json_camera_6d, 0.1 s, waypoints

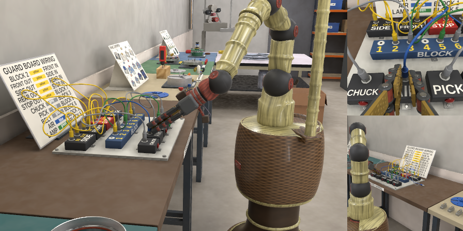R -67 36 1338, -80 54 27, 14 -26 95, 12. Base. Camera 1322, 1 -96 -27
{"arm": {"position": [-0.067, 0.036, 1.338], "rotation": [-0.584, -0.801, -0.134, 0.144, -0.265, 0.954], "gripper": 0.012}, "base": [0.000, 0.000, 0.000]}

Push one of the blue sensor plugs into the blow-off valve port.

{"arm": {"position": [-0.068, 0.036, 1.339], "rotation": [-0.591, -0.795, -0.134, 0.138, -0.263, 0.955], "gripper": 0.000}, "base": [0.000, 0.000, 0.000]}
